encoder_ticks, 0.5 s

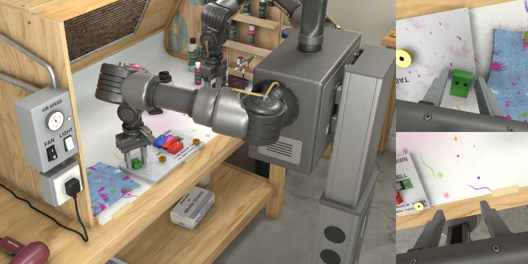R joints 111 32 -115 122 -69 8 2, 453 -226 154, 0 0 -100, -10 -99 0, 59. L joints 96 12 -122 87 -59 7 -43, 549 131 30, 0 -1 -100, 47 88 -1, 44. Torso joints 721. Base. Camera -316 1232 1025, 42 -73 -53, -87 -49 -1
3316,2416,735,3430,1260,2144,2076,59,3138,2186,661,3042,1376,2127,1562,44,721,0,0,2048

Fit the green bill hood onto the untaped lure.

3316,2416,735,3430,1260,2144,2075,59,3138,2185,661,3043,1375,2127,1563,18,721,0,0,2048
